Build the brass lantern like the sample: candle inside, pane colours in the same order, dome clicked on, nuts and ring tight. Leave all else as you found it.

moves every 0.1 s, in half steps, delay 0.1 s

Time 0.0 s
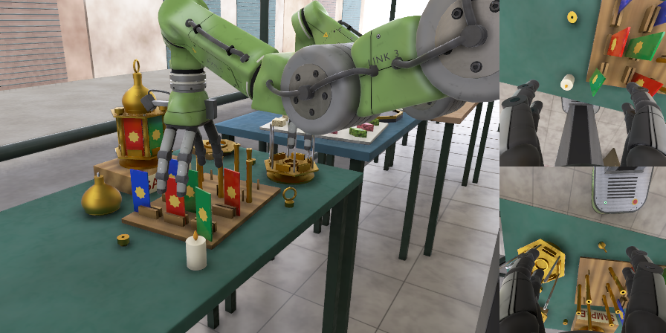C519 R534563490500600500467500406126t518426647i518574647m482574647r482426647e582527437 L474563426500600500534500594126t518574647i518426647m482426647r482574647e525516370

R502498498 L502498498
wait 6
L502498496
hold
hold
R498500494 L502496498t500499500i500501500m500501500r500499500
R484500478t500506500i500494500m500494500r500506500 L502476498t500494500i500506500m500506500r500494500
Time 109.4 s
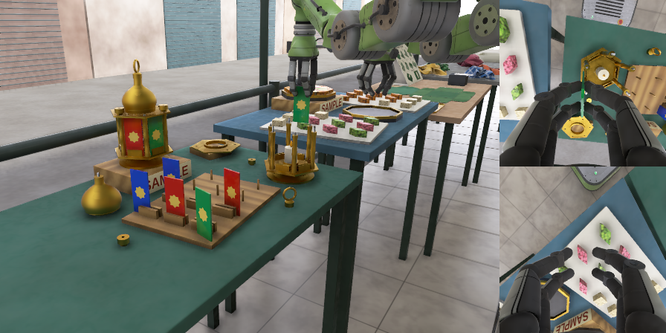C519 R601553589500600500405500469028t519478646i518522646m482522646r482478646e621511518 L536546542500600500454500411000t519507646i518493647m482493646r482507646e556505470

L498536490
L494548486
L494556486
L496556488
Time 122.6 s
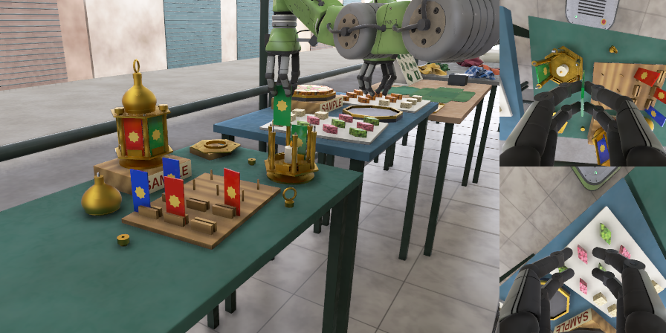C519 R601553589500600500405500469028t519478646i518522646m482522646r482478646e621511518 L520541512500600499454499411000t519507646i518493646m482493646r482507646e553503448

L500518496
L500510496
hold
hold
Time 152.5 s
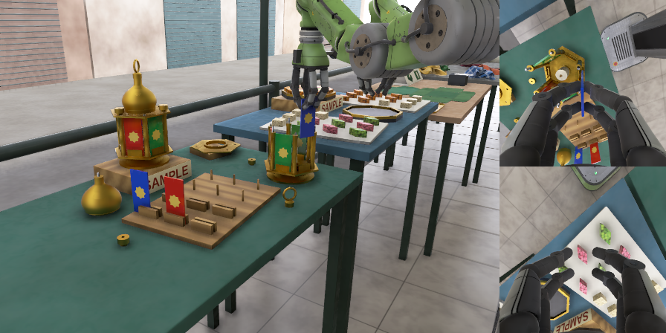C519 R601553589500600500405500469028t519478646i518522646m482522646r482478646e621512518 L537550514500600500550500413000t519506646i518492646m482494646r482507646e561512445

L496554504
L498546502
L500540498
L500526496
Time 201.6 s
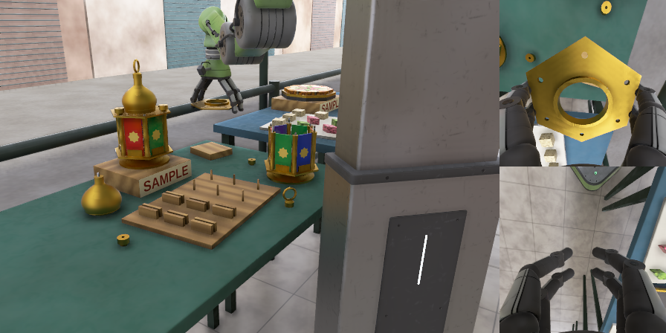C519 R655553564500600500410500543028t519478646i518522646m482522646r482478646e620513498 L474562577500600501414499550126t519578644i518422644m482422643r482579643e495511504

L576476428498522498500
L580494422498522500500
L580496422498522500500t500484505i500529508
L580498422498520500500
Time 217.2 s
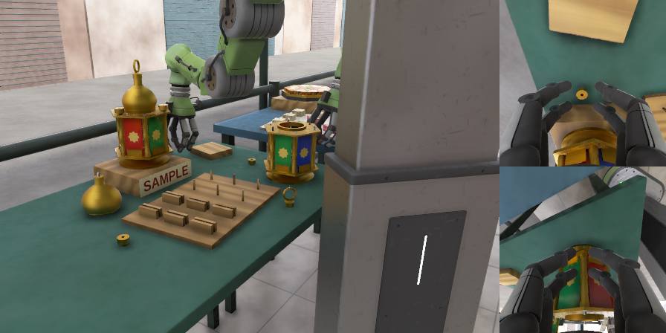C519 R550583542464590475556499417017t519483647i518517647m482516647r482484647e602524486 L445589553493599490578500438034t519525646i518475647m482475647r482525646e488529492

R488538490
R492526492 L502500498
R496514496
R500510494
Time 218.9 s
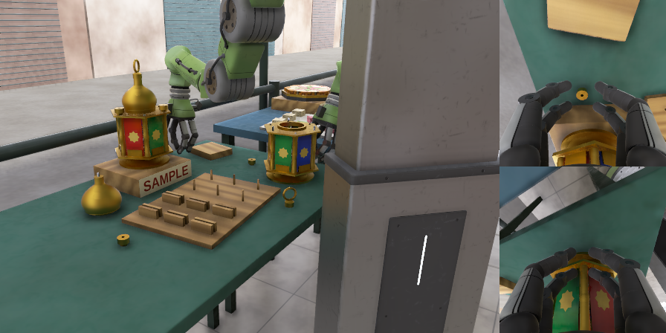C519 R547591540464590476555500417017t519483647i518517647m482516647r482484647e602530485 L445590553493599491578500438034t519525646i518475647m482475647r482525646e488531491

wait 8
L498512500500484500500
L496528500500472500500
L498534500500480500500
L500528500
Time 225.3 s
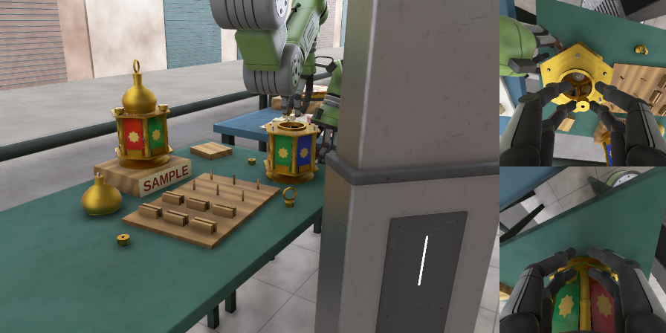C519 R547593540469593480555500417017t519483647i518517647m482516647r482481647e601531485 L531554522489599506455500411034t519525646i518475647m482484650r482517650e511520453

Rr500503499 L562508480500518500500
L544512488
Rm500499500r500504499 L524518492
Rr500503499 L510516498498500498500
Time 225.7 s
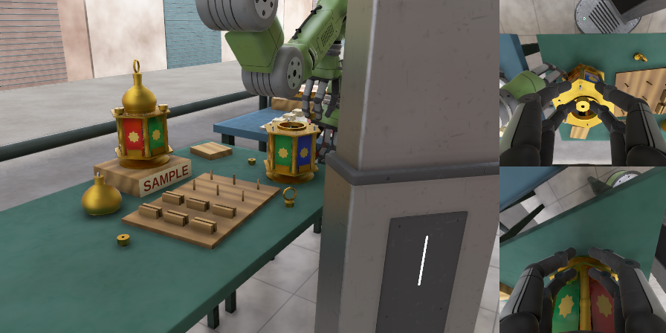C519 R547593540469593480555500417017t519483647i518517647m482516647r482482647e601531485 L544555518489599508441500419034t519525646i518475647m482484650r482517650e511522454

L502512500
L500506500
hold
Rm500499501
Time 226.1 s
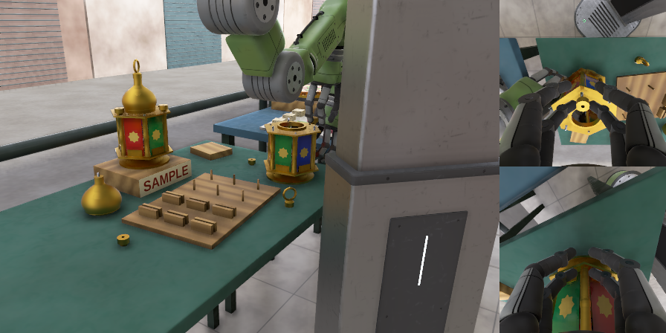C519 R547593540469593480555500417017t519483647i518517647m482517646r482483646e601531485 L546558518490599507441500419034t519525646i518475647m482484650r482517650e511524454

hold
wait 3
L498502502
hold
hold
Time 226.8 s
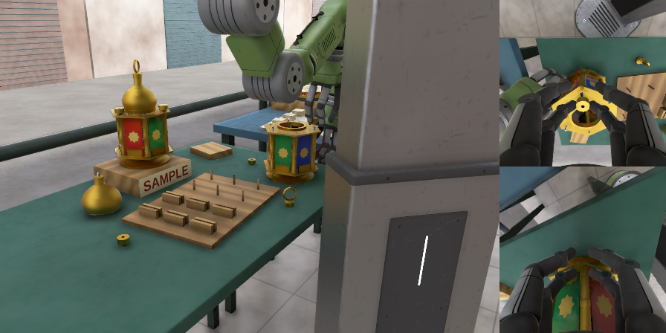C519 R547593540469593480555500417017t519483647i518517647m482517646r482483646e601531485 L546559518490599507441500419034t519525646i518475647m482484650r482517650e511524454

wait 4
Rr500502500
L500502502
Rm500498501 L500506502
L500508502
L500510500e498504498
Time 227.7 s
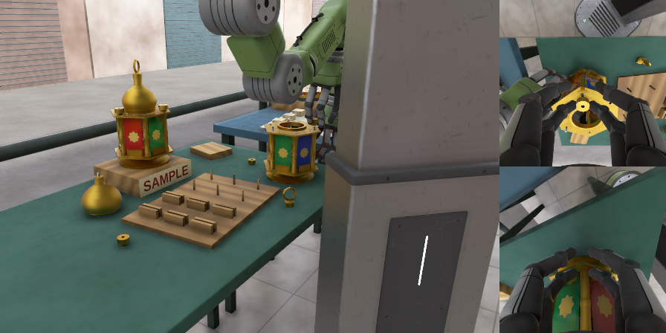C519 R547593540469593480555500417017t519483647i518517647m482517646r482484647e601531485 L546559518490599507441500419034t519525646i518475647m482484650r482517650e512525454

L500512500e496502496
L500512498e496502496
L500498498
hold
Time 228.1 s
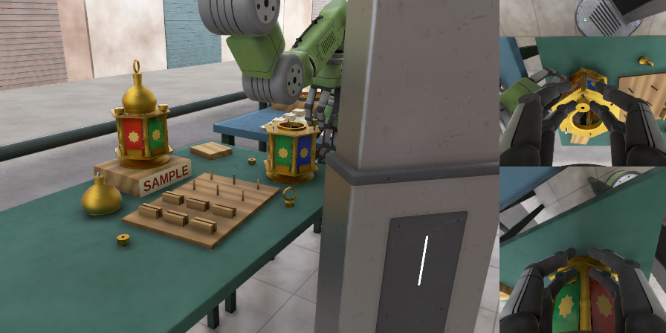C519 R547593540469593480555500417017t519483647i518517647m482517647r482484647e601530485 L546560518490599508441500419034t519525646i518475647m482484650r482517650e511525454

hold
hold
hold
hold
L498498500
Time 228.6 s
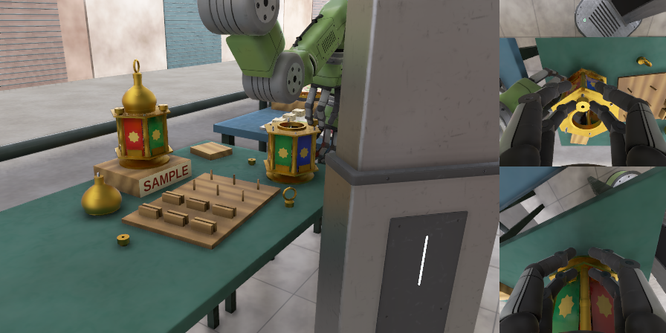C519 R547593540469593480555500417017t519483647i518517647m482517647r482484647e601531485 L546560518490599507441500419034t519525646i518475647m482484650r482517650e511524454

L498494500
L500494500
L500496500
hold
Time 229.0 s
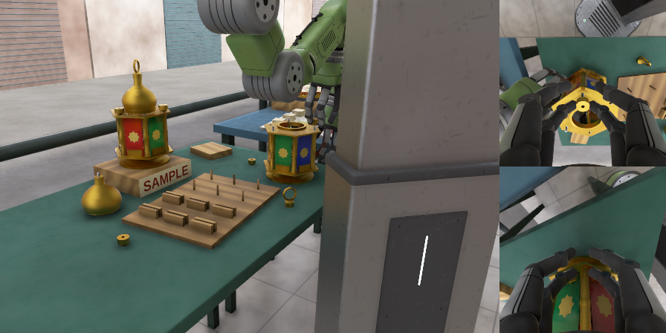C519 R547593540469593480555500417017t519483647i518517647m482517647r482484647e601531485 L546559518490599507441500419034t519525646i518475647m482484650r482517650e511524454

hold
hold
hold
Rm500499501
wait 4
L500504500e498496496
L500508500e496498496
L500512500e498502496
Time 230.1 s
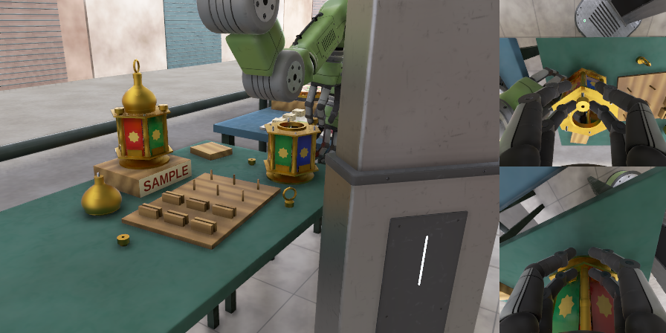C519 R547593540469593480555500417017t519483647i518517647m482517647r482484647e601530485 L546559518490599507441500419034t519525646i518475647m482484650r482517650e511523454

L500512500e498504496
L500500500
hold
hold
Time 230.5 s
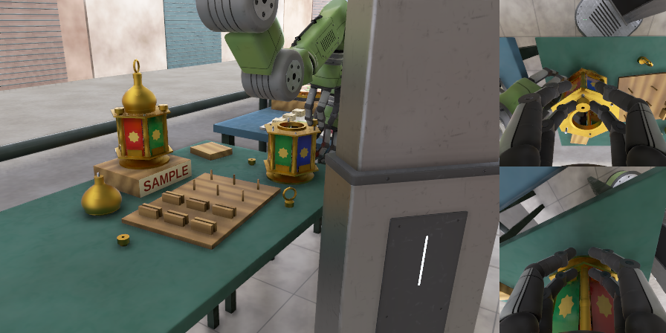C519 R547593540469593480555500417017t519483647i518517647m482516647r482484647e601530485 L546560518490599507441500419034t519525646i518475647m482484650r482518650e511523454

hold
hold
hold
L498498498
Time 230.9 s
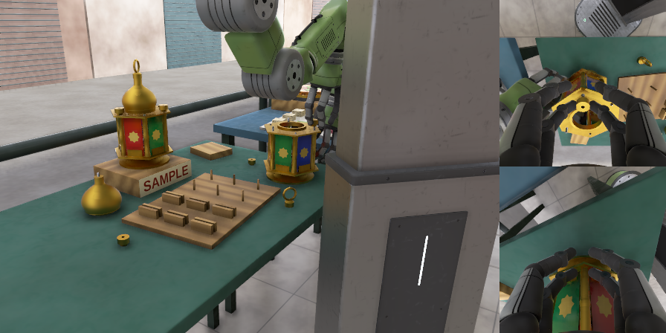C519 R547593540469593480555500417017t519483647i518517647m482516647r482484647e601530485 L546560518490599507441500419034t519525646i518475647m482484650r482517650e511523454

L500494498
L500494500
Rr500501500 L500494502
hold
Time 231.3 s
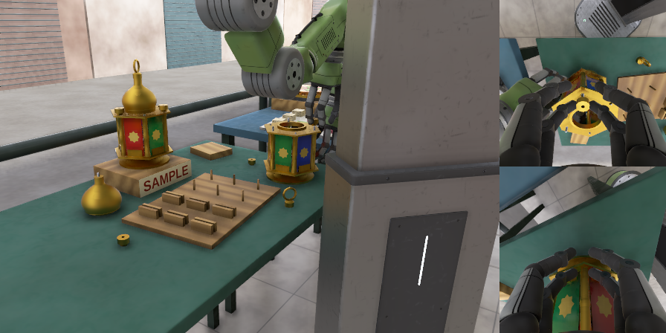C519 R547593540469593480555500417017t519483647i518517647m482516647r482484647e601530485 L546559518490599507441500419034t519525646i518475647m482484650r482517650e511522454

hold
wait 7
Le498496496
L500502500
L500506500e498496498
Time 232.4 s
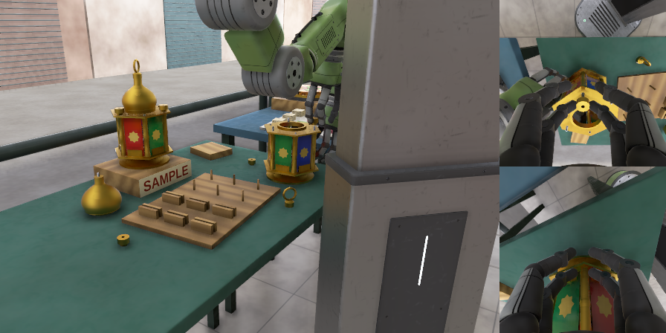C519 R547593540469593480555500417017t519483647i518517647m482516647r482484647e601530485 L546559518490599507441500419034t519525646i518475647m482484650r482517650e511521454

L500508500e498500496
L500510500e498502496
L500512500e498504496
L500498500
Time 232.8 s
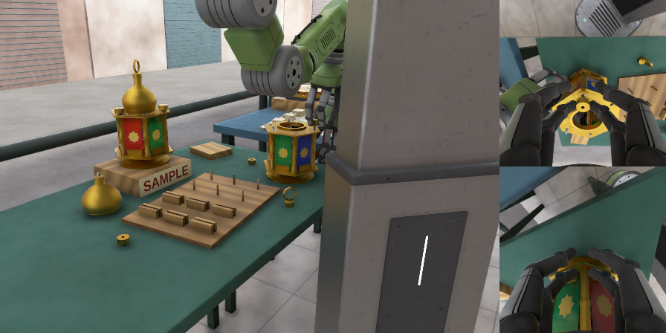C519 R547593540469593480555500417017t519483647i518517647m482516647r482484647e601530485 L546560518490599507441500419034t519525646i518475647m482484650r482517650e511521453

hold
L500498502
hold
hold
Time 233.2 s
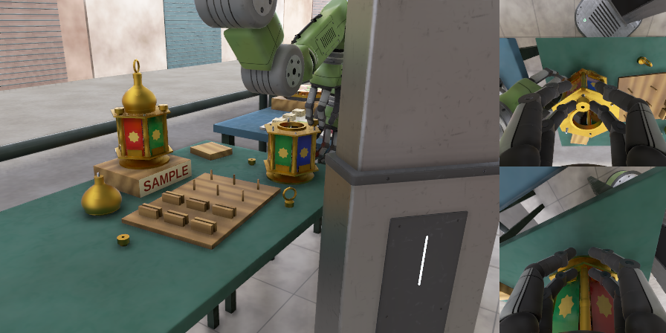C519 R547593540469593480555500417017t519483647i518517647m482516647r482484647e601530485 L546560518490599507441500419034t519525646i518475647m482484650r482517650e511521453

Rm500500501
Rm500500501
Rm500500501 L500498500
Rm500500501 L500494500
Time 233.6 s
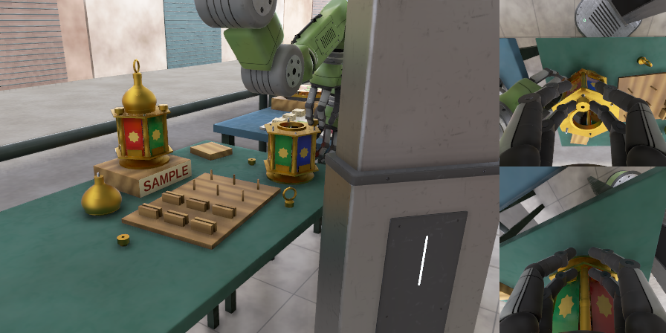C519 R547593540469593480555500417017t519483647i518517647m482516647r482484647e601530485 L546560518490599507441500419034t519525646i518475647m482484650r482517650e511521453

Rm500500501 L500494500
Rm500500501 L498496500
Rm500501500 L498498500e498494496
Rm500501500 L500498500e498494498
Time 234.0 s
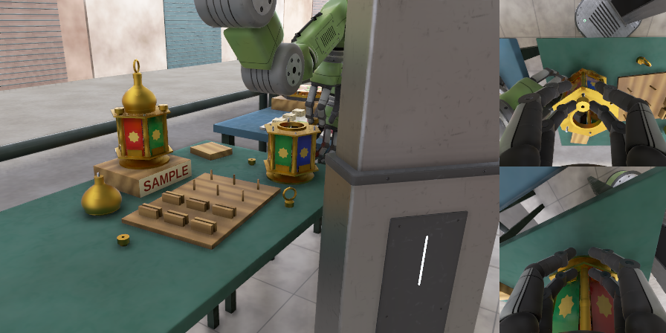C519 R547593540469593480555500417017t519483647i518517647m482516647r482484647e601530485 L546559518490599507441500419034t519525646i518475647m482484650r482517650e511520453

Rm500500501 Le498498498
R502512496m500499501r500499500
Rr500499500
hold
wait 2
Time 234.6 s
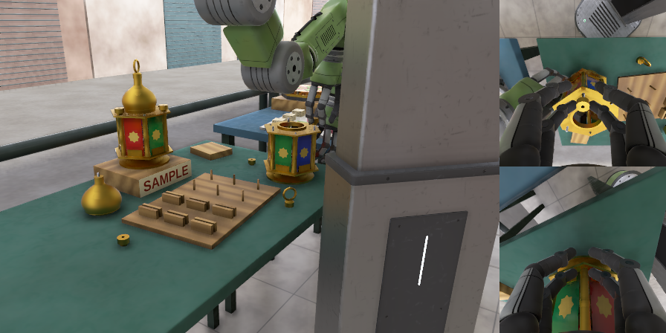C519 R547593540469593480555500417017t519483647i518517647m482517646r482484646e601529485 L546559518490599507441500419034t519525646i518475647m482484650r482517650e511519453

Rr500501501
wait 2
Rm500500501 L498500500
L496502498
L496504498
L498508500
L500510500
L500512500
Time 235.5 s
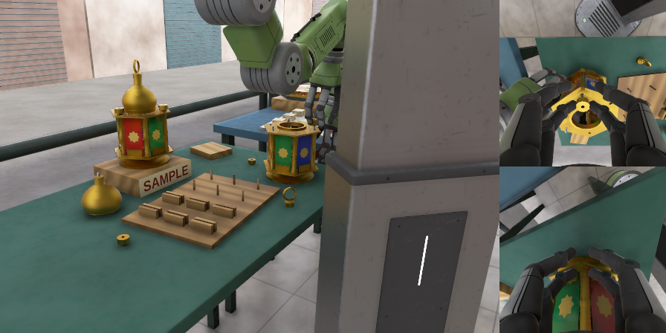C519 R547593540469593480555501417017t519483647i518517647m482517646r482484647e601529485 L546560518490599507441500419034t519525646i518475647m482484650r482517650e511520453

L500500500
hold
hold
hold
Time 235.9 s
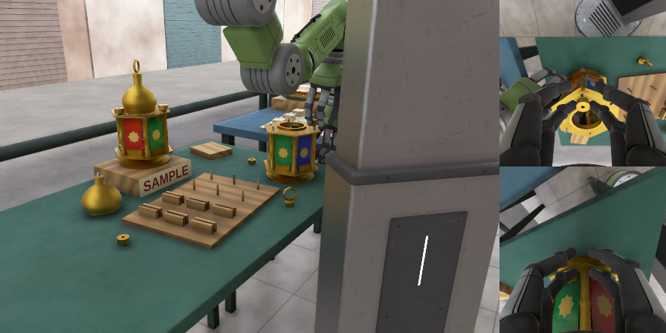C519 R547593540469593480555501417017t519483647i518517647m482517646r482484647e601529485 L546560518490599507441500419034t519525646i518475647m482484650r482518650e511520453

hold
Rr500500501
hold
Rm500500502 L500498500
L500496500
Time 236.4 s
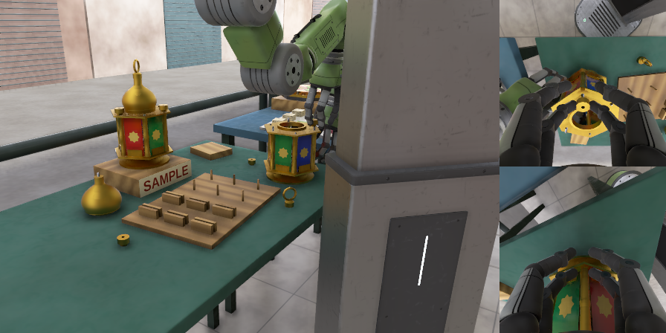C519 R547593540469593480555501417017t519483647i518517647m482517646r482484647e601529485 L546560518490599507441500419034t519525646i518475647m482484650r482518650e511520453

L500494500
Rm500500501 L498494500
L498496500
hold
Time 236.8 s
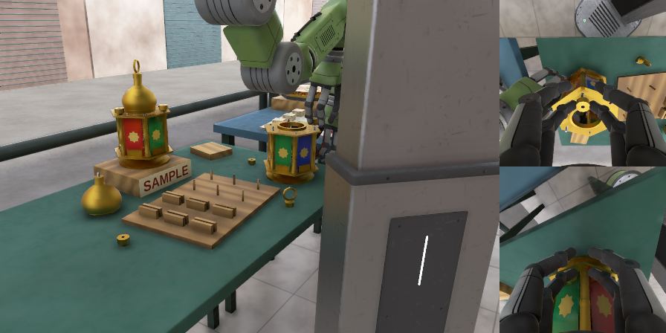C519 R547593540469593480555500417017t519483647i518517647m482516647r482484647e601529485 L546559518490599507441500419034t519525646i518475647m482484650r482518650e511519453

Rr500499500
hold
hold
Rm500501501
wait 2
L500500500
L502502498
L504506498
L502508498
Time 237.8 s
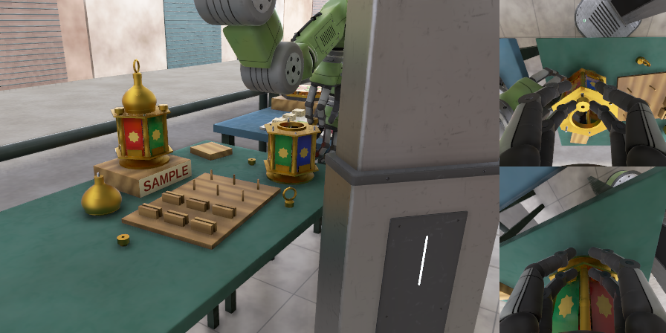C519 R547593540469593480555500417017t519483647i518517647m482516646r482483646e601529485 L546559518490599507441500419034t519525646i518475647m482484650r482518650e511519453

L500510500
L498510500
L498512500
Rm500502501 L500512500
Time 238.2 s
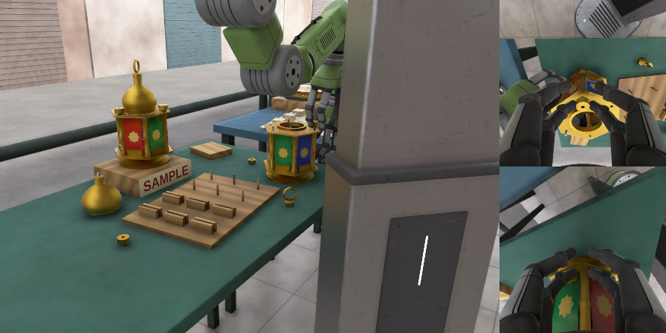C519 R547593540469593480555500417017t519483647i518517647m482516646r482483646e601529485 L546561518490599507441500419034t519525646i518475647m482484650r482517650e511521453

L500508500
L498504500
Rr500500501 L498500500
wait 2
Rm500501502
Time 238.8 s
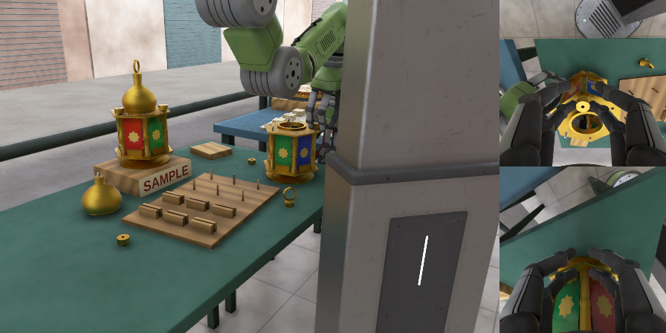C519 R547593540469593480555501417017t519483647i518517647m482516647r482484647e601529485 L547562518490599507441500419034t519525646i518475647m482484650r482517650e510522453

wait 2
L498502500m500508498r500492498
Lm500501500r500499500
Lt500501500i500499500m500499500r500501500
L498500500t500502500i500498500m500499500r500502500
Lt500503500i500497500m500498499r500502499
Rr500499500 L498498502t500503500i500496500m500498499r500503499
Rm500502501 L490496508t500503500m500496499r500504499
L480494514t500501500i500499500
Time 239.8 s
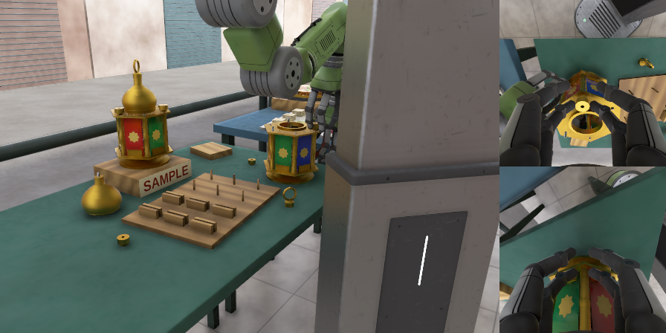C519 R547593540469593480555500417017t519483647i518517647m482516647r482484647e601529485 L546562518490599507441500419039t519528646i518473647m482481649r482520650e510521453

L474494518t500498500i500502500m500496499r500504499
L472494518t500496500i500504500m500494498r500505498
Rm500502502 L478494516t500496500m500496498r500503498
L484496512
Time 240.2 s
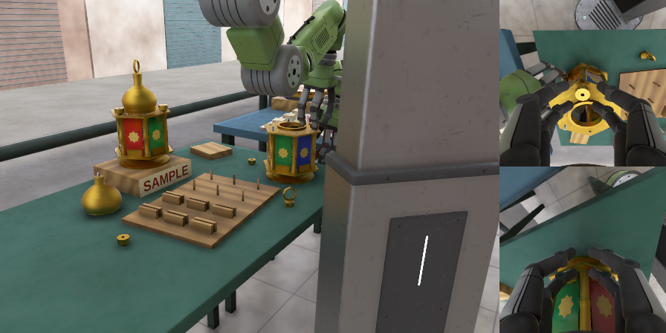C519 R547593540469593480555500417017t519483647i518517647m482517646r482483646e601529485 L541561521490599507441500419038t519527646i518473647m482477648r482524648e511521453

L490498506m500500499r500500499
L494498504
hold
Rr500500501 L498500502500500498500
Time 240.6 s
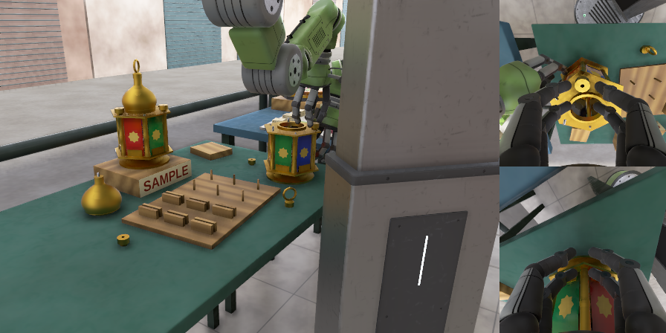C519 R547593540469593480555500417017t519483647i518517647m482516646r482483646e601529485 L539560523490599507441500419034t519525646i518475647m482475647r482525647e511520453

hold
hold
L500498498t500498500i500502500m500502500r500498500
Rm500502502 Lt500495499i500508498m500508498r500492498
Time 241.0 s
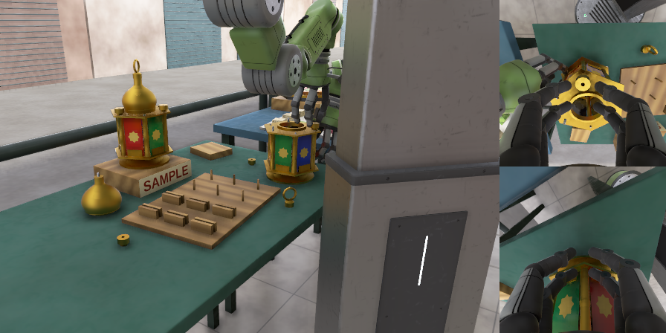C519 R547593540469593480555500417017t519483647i518517647m482517646r482484647e601529485 L539560523491599507441500419034t519525646i518475647m482475646r482525647e511521453

L502496498t500499500i500502500m500502500r500498500
L502494498500496500500t500494499i500509498m500509498r500491498
L500496498500478500500t500501501i500497501m500497501r500502501
L498500496500458500500m500497501e502496504
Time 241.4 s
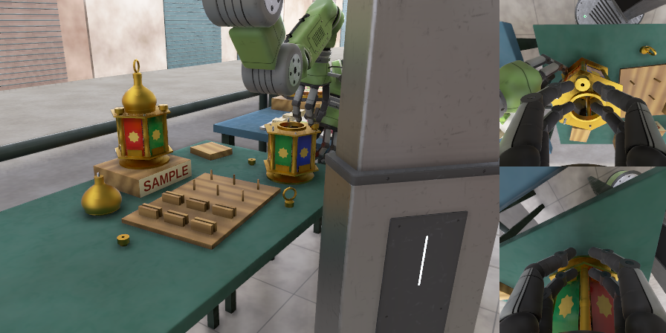C519 R547593540469593480555500417017t519483647i518517647m482517647r482484647e601529485 L539559523491599507442500419025t519521646i518480646m482480646r482521646e511520453

Re500502498 L498502492500436500500i500495501e502488502
Re500506498 L496504490500420502500e502486502
L496506488500414500500t500501500e502498506
L498506488500416500500e504506506
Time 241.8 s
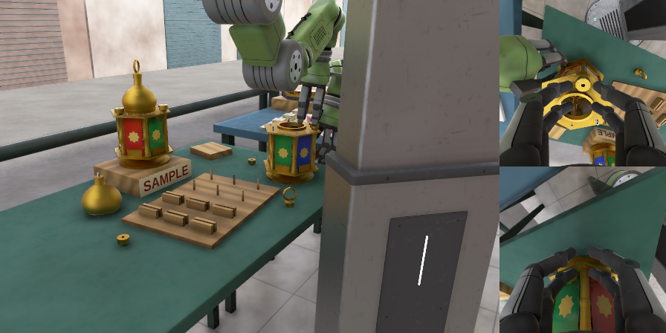C519 R547593540469593480555500417017t519483647i518517647m482516647r482484647e601529485 L539560521488599503481500402029t519522647i518477646m482477647r482522646e511518454

L500506490500428500500e504506506
L502506494498444500500
Rr500499501 L502504496500468500500
hold
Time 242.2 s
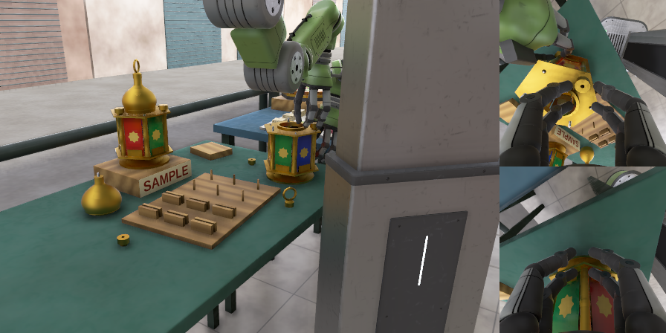C519 R547593540469593480555500417017t519483647i518517647m482516647r482484647e601530485 L539561519489599496534500406030t519523647i518477646m482477647r482522647e512519455

hold
Rr500499500
Lt500497500i500503500m500503500r500497500
Lt500494500i500505500m500505500r500495500
L498502500m500505500
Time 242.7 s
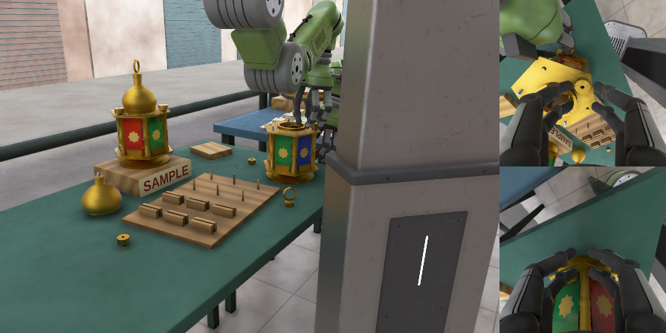C519 R547593540469593480555500417017t519483647i518517647m482516647r482483647e601530485 L539561518489599496538501408029t519523647i518477646m482477647r482522647e512520455

Rm500503502 L498504500t500495500i500505500m500505500r500495500
L498504500500504500500t500494497i500508497m500508497r500492497
L498502504500526500500t500481491i500527488m500526488r500474488
L498502508500554500500t500471483i500540475m500538476r500462476
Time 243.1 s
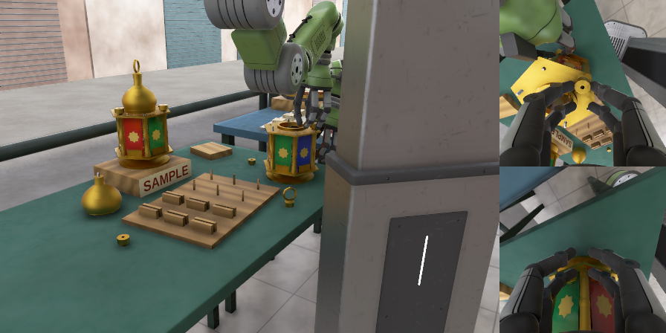C519 R547593540469593480555500417017t519483647i518517647m482516647r482483647e601530485 L539562519489599496537501407020t519517647i518481647m482484646r482516646e512520455

L498500510500580500500t500472485i500539477m500530481r500470481
L500500512500598500500t500473486i500537479m500525485r500476485
Rm500504502 L504500514500606500500t500475488i500536481m500523487r500478487
L506500514500608498500i500534482m500521488r500479488e494490488
